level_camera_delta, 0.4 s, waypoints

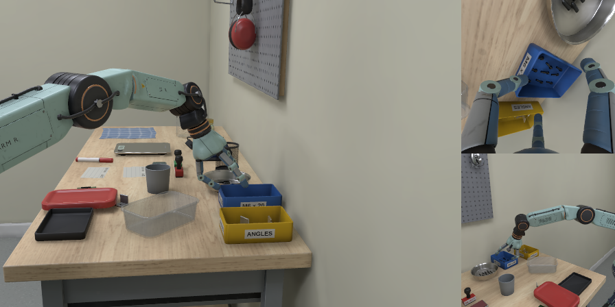R -2 379 1206, 44 89 11, 88 -46 12, 111, tips 0 -27 147, 71 41 147, -71 41 147. Camera 1359, 1 24 97, 100 -3 0

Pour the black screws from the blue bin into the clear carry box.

R498541499500500500501t500500499i500500500m500500500
